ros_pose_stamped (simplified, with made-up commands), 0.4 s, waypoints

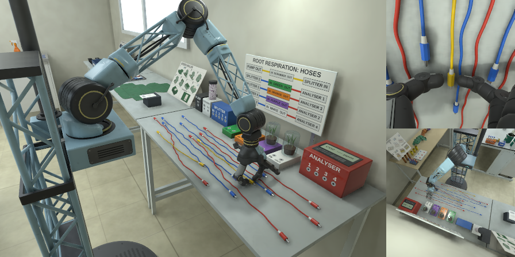R 616 -240 7, 5 -8 -100, 100 -2 5, 22, tips 0 -24 158, 30 125 157, 0 21 160, -30 125 157. Base. Camera -23 -839 659, 46 78 -43, 86 -51 0
pose: {position: {x: 0.6160, y: -0.2396, z: 0.0068}, orientation: {x: 0.712, y: 0.700, z: -0.011, w: 0.048}}
gripper: {position: 0.0221}
thumb: {thumb_x: 0.0000, thumb_y: -0.0241, thumb_z: 0.1576}
index: {index_x: 0.0303, index_y: 0.1250, index_z: 0.1566}
middle: {middle_x: 0.0000, middle_y: 0.0213, middle_z: 0.1599}
ring: {ring_x: -0.0303, ring_y: 0.1250, ring_z: 0.1566}
base: {forward: 0.0000, left: 0.0000, turn_left: 0.000}

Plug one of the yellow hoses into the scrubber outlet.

pose: {position: {x: 0.6023, y: -0.2379, z: 0.0105}, orientation: {x: 0.709, y: 0.703, z: -0.012, w: 0.054}}
gripper: {position: 0.0220}
thumb: {thumb_x: 0.0000, thumb_y: -0.0238, thumb_z: 0.1575}
index: {index_x: 0.0303, index_y: 0.1243, index_z: 0.1571}
middle: {middle_x: 0.0000, middle_y: 0.0216, middle_z: 0.1595}
ring: {ring_x: -0.0303, ring_y: 0.1244, ring_z: 0.1571}
base: {forward: 0.0000, left: 0.0000, turn_left: -0.001}
